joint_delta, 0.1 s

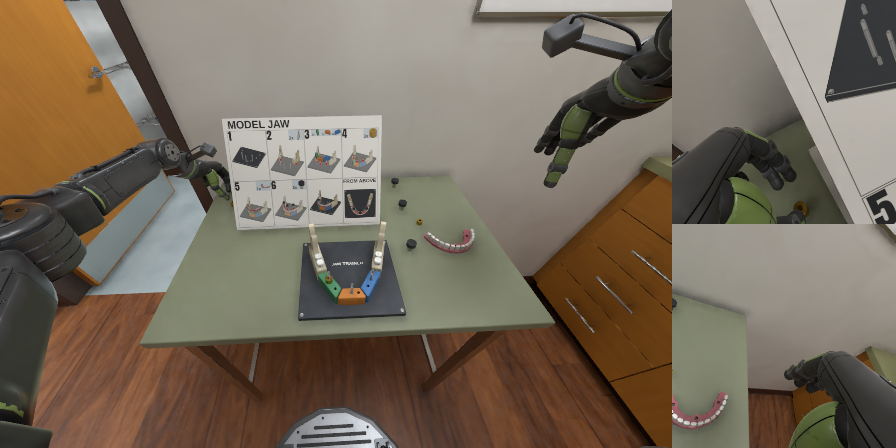R joints 122 69 -86 110 -103 104 -116, 440 -373 1156, 1 -1 -100, 87 -50 1, 96, tips 15 -12 123, 21 106 124, 4 106 125, -13 107 122, -28 104 102. L joints 88 34 -97 41 106 -45 6, 713 305 915, 1 -26 -97, -100 0 -1, 27, tips 15 -26 124, 24 -68 125, 6 -69 125, -10 -40 66, -22 -39 59. Torso joints 382. Base. Head -3 44. Camera 105 -4 1354, 71 -3 -70, -5 -100 0

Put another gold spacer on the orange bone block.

L475484512471503508480498t500500501i500501500m500501500r500500500l500500499 B500500500
